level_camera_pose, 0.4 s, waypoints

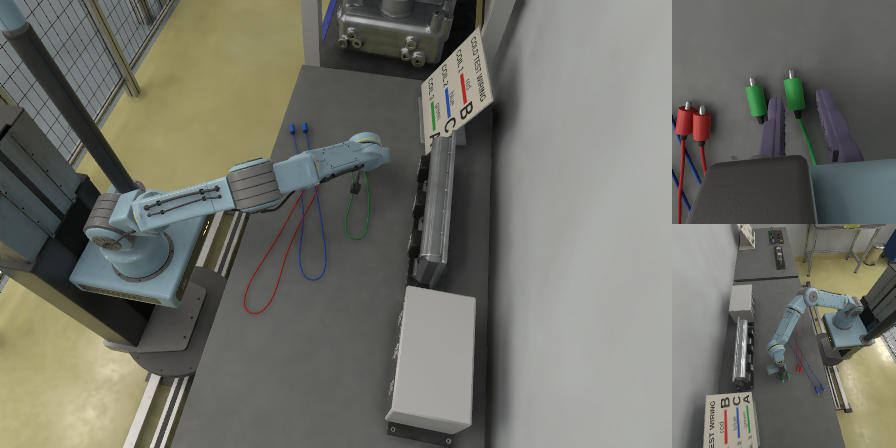R 69 1028 833, -2 83 56, 100 0 4, 28. Base. Camera 1061, 0 86 51, 100 0 0
R517757458498583556600500504028 B500500500

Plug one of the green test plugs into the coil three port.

R517761460498582556600500504028
